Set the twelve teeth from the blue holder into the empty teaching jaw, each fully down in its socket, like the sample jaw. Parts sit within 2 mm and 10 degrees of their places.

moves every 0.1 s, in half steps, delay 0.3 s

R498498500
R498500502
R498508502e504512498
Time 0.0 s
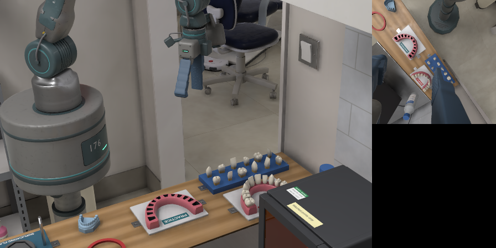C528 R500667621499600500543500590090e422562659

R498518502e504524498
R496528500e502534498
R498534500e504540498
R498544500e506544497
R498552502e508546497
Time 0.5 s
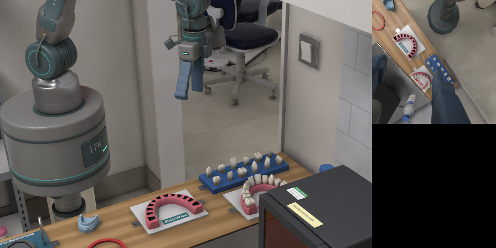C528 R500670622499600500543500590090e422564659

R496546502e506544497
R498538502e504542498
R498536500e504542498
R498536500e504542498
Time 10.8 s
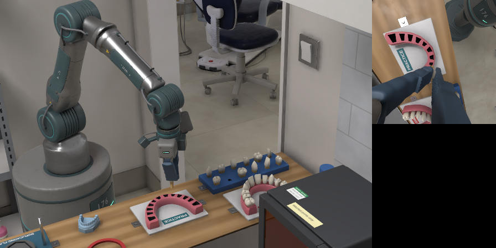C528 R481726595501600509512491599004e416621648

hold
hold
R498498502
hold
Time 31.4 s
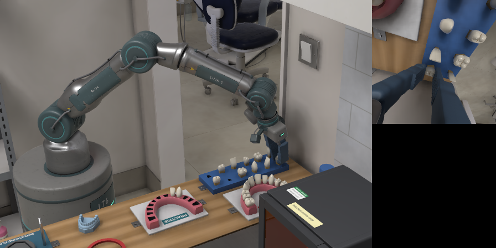C528 R562738639523596518453495588020e460648654

R492420497498502498500
R483436490496508496500
R465462474489518491500
R441484456483530488500
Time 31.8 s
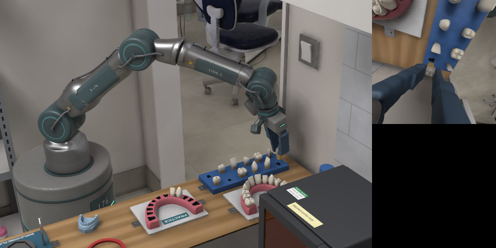C528 R563728639523596518453495588020e458646655

R413494439480542484500
R393496425482550484500
R383496420489552487500
R380496419497552492500
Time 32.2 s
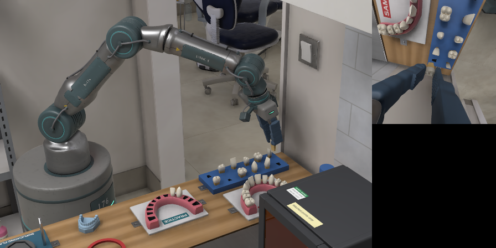C528 R556719634531595507465504594020e447635657

R379498421508550497500
R379500421514550502500
R377504423519550506500
R381510426521548508500
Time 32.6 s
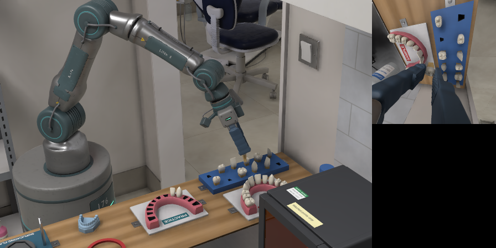C528 R532719617539591486503514599020e425621660

R394518435519544506500
R412524445515536504500
R438530463510524503500
R466530480506514503500
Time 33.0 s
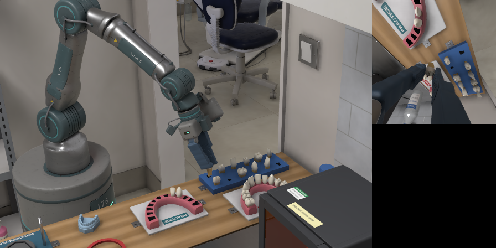C528 R506720601532594485539502592020e413618658

R485526494
R496520498500502500500
R498510502
R498504502
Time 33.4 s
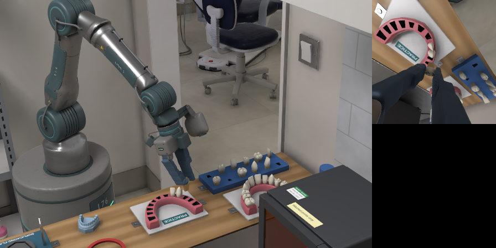C528 R492726592527595488556495583020e411618654

hold
hold
hold
hold
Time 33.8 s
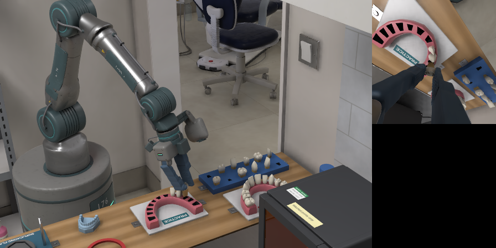C528 R491729591527595487557495582020e412618653

hold
hold
hold
R500498504
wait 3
R498498502500498500500
R500500502502498500500
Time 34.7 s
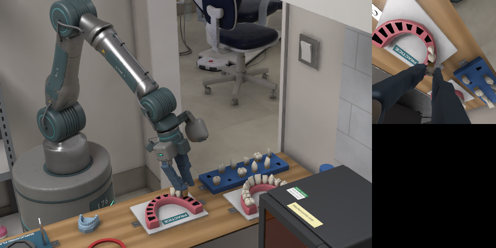C528 R492730592527595488557495582020e412618653

R500504502
R498510502
R498514502
R498516502
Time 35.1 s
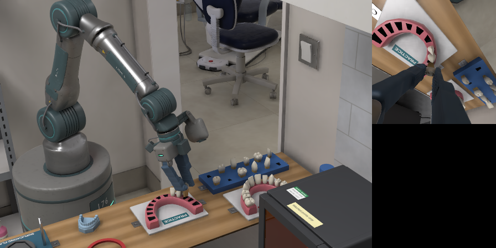C528 R492730592527596489556494583020e412618653

R498516502
R498514502
R498510502
R500508502
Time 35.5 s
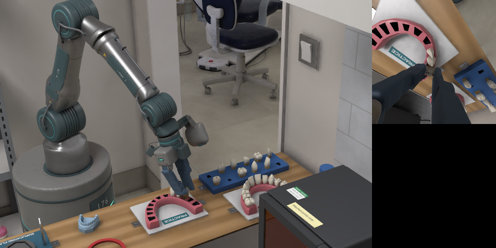C528 R492734592527596489556494583020e414619652

R500506502
hold
hold
hold
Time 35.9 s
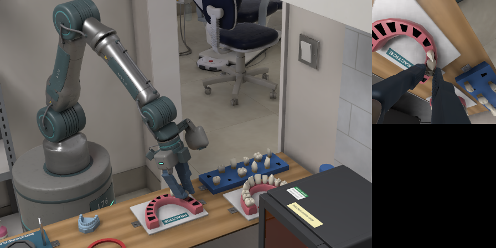C528 R492736592527596489556494583020e415620651

R498498504500500500510
R500498504500500500508
hold
hold
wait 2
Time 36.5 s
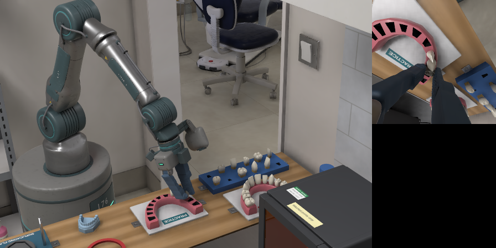C528 R492737592527596489556494583024e415620650

R498492502
R498484502
R498466504
R498446504
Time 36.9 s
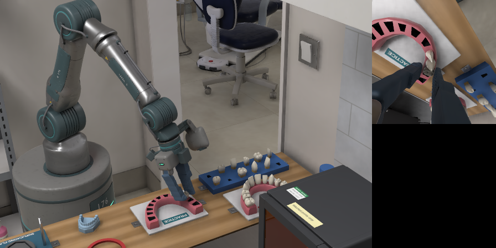C528 R492737592527596489556494583028e415620650

R501444506
R505460510500502498500
R519480522500508496500
R535492542497516494500
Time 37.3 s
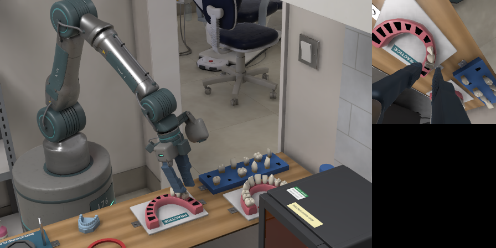C528 R492729592527596488556494583028e412618653

R550500567499524492500
R564502586503530490500
R571504595509534489500
R571506599511534493500
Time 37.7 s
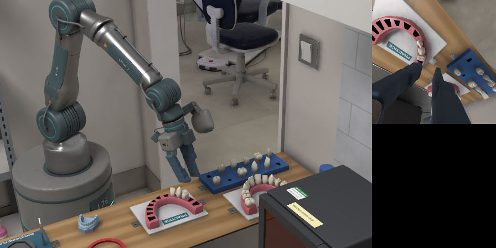C528 R497725599529595485563493578028e411617657

R564506588511530495500
R552506573508524497500
R533502549506518499500
R517500526502510500500
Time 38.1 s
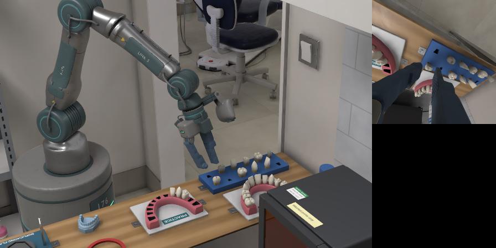C528 R512727619530594483579486559028e416618662

R507498509
R500498504502500500500
hold
hold
